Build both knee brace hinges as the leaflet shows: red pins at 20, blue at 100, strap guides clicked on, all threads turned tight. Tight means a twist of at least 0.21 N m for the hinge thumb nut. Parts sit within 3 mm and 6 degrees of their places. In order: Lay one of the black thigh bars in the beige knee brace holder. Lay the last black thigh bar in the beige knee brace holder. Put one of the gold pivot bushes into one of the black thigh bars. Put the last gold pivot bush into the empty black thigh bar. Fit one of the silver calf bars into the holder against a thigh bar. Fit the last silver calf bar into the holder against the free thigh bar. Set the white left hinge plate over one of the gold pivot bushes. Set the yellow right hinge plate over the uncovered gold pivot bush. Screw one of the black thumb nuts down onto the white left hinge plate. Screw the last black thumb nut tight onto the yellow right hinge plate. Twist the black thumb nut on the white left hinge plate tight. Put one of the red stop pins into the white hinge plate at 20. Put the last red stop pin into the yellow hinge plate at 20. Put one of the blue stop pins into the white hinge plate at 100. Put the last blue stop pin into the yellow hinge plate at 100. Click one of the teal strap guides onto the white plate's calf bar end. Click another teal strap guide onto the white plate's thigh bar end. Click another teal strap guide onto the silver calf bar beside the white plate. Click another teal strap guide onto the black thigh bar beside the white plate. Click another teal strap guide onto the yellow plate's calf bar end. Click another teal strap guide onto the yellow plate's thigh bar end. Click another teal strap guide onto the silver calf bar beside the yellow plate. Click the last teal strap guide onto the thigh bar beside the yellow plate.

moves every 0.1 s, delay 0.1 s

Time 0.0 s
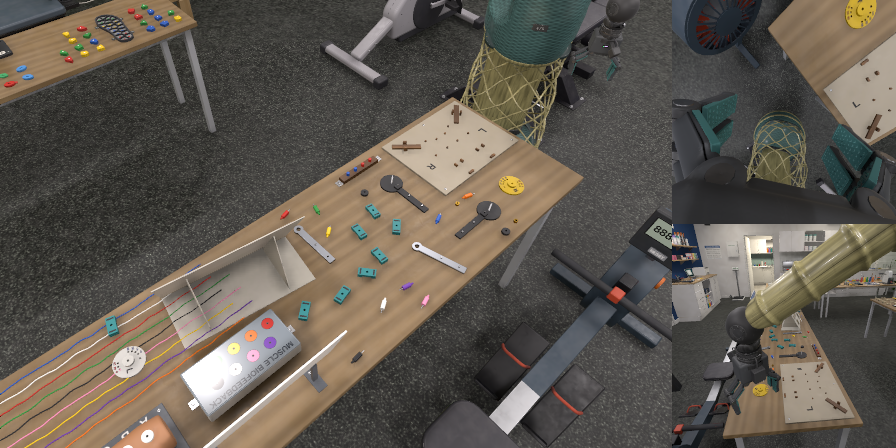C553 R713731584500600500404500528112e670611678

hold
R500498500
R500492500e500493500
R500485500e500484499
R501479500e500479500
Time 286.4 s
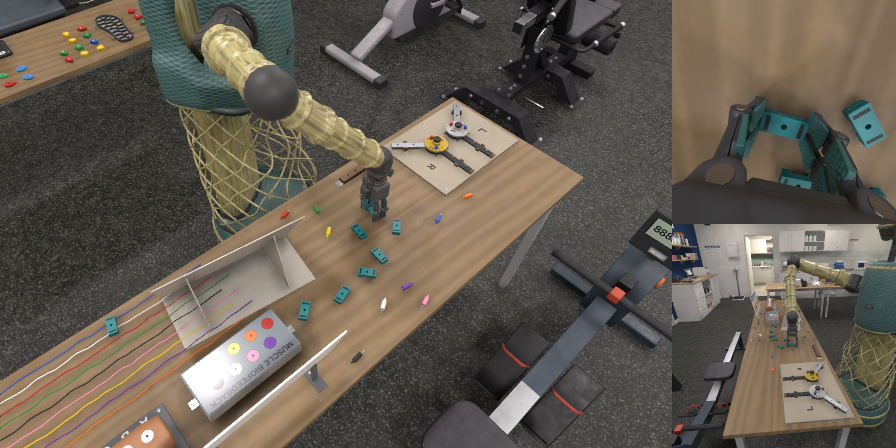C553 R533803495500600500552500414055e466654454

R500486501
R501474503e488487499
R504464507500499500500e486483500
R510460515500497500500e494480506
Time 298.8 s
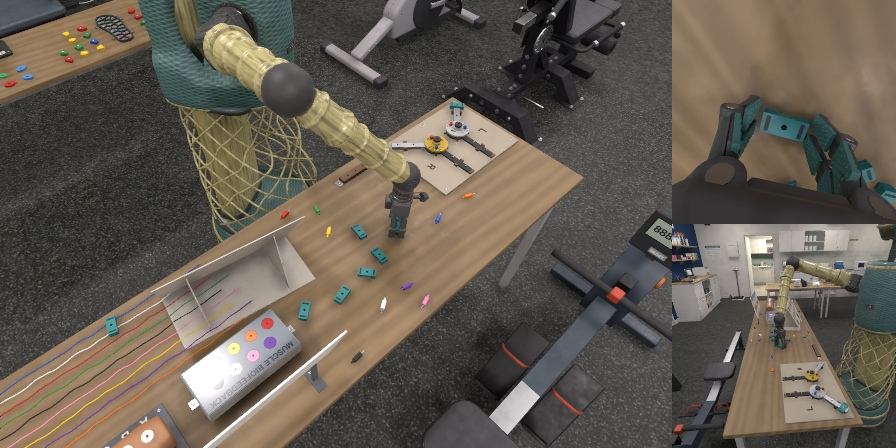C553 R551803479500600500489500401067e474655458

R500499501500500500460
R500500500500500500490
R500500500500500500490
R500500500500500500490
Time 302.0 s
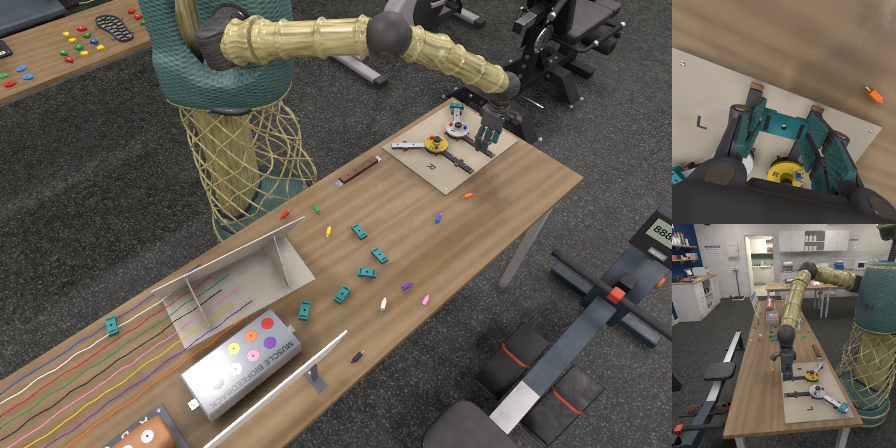C553 R637780556500600500428499431055e535665527

R517525514500504499500
R509531506500502499500
R503526501
R500517499
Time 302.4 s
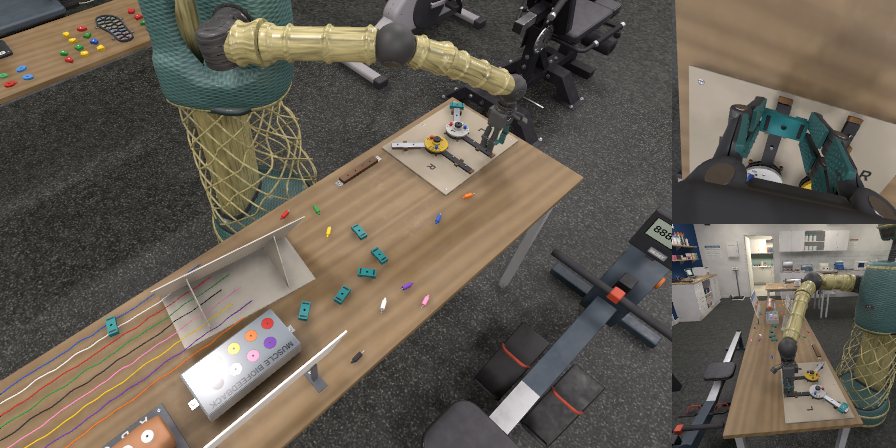C553 R645790564500600500424500435055e541678538

R500507499
hold
hold
hold
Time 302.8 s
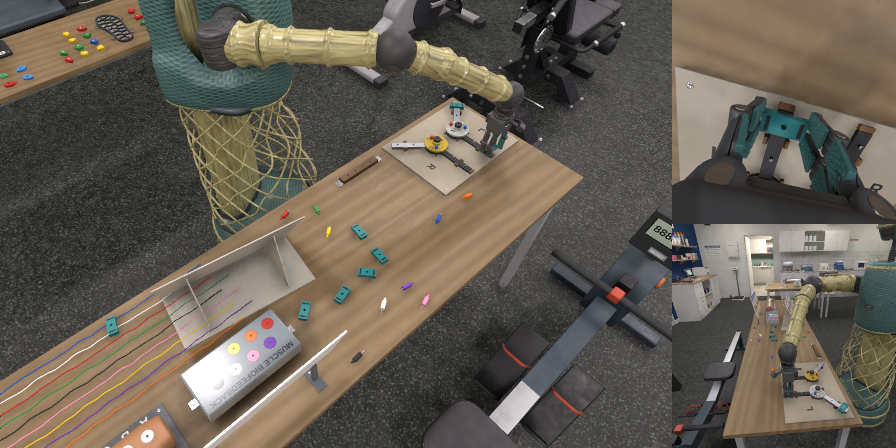C553 R645795564501600500424500435055e541681538

hold
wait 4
R498501502
R496502505
R495503506
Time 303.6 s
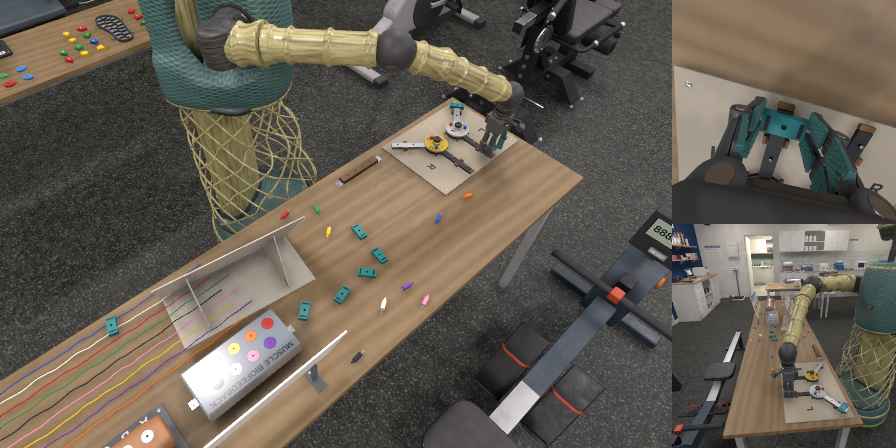C553 R645796564501600500424500435055e541681538

R495502506
R497504504
R499506501
R500508500
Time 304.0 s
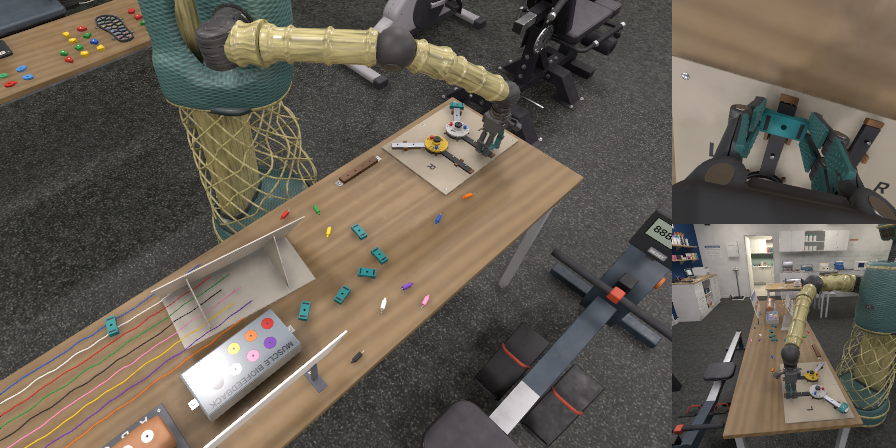C553 R643797566501600500424500435055e541680539

R500509500e502510499
R500511500
R500511500
R500513500
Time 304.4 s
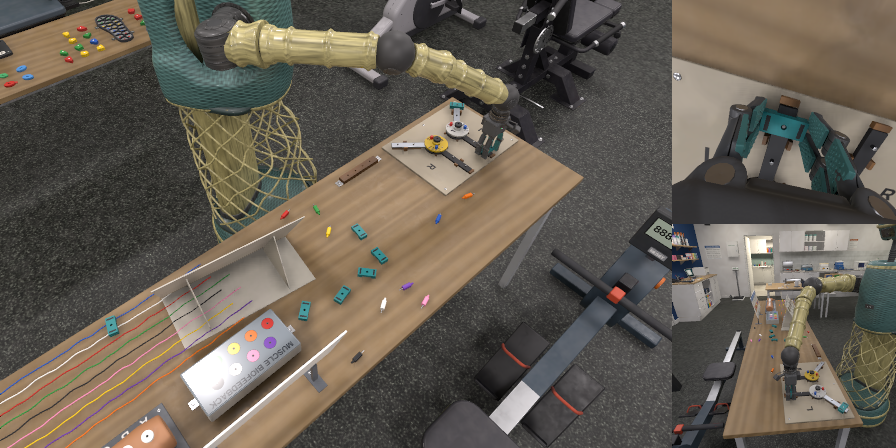C553 R643800566501600500424501435055e542683539

R500515500
R500509500
R500503500
R500500500
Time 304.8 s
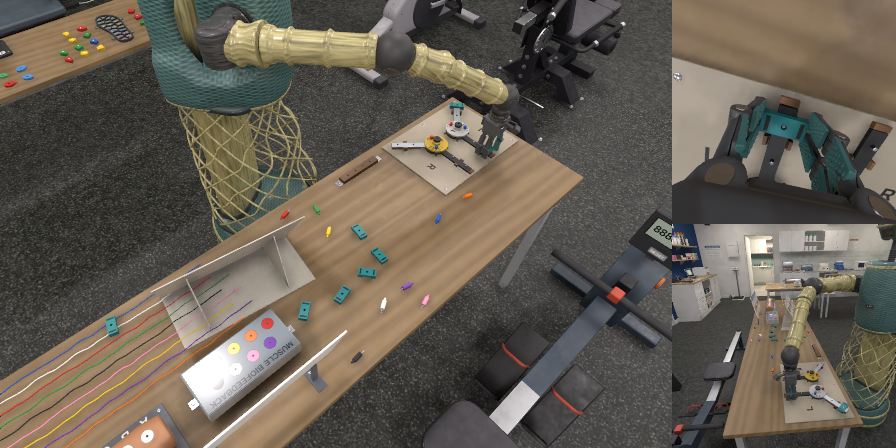C553 R643800566501600500424501435055e542684539

R500498500
hold
hold
R500498500
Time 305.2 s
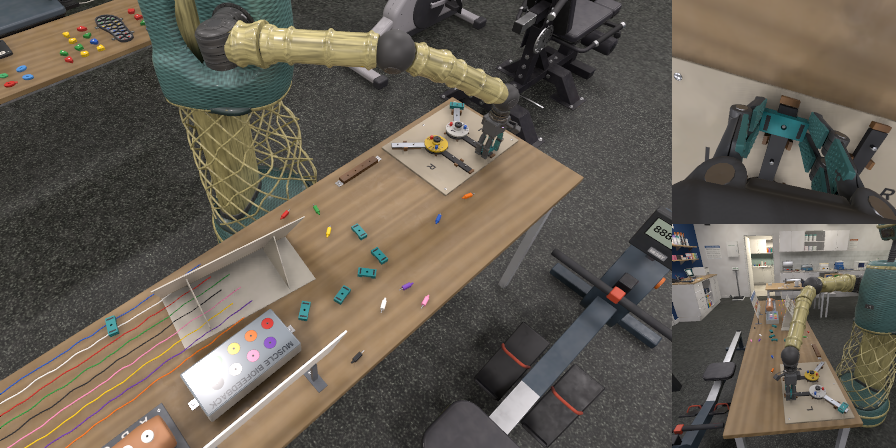C553 R643799566501600500424500435055e542682539

hold
hold
hold
R500501500
R500502500
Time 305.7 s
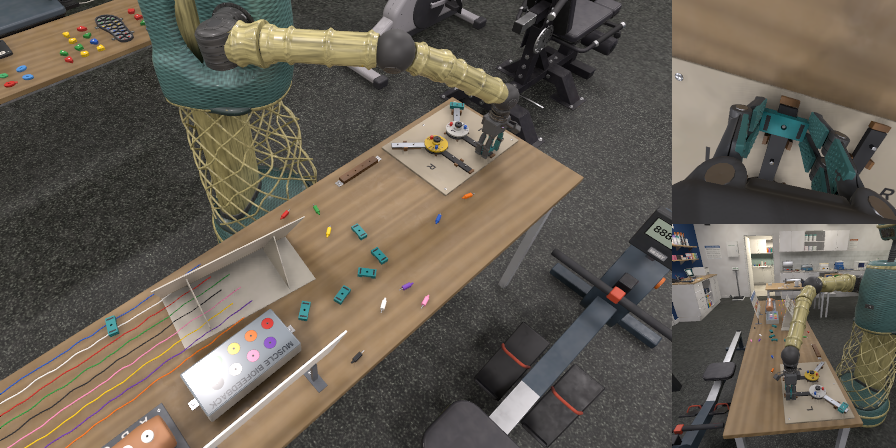C553 R643799566501600500424501435055e542682539

hold
R500501500500500500513
hold
hold
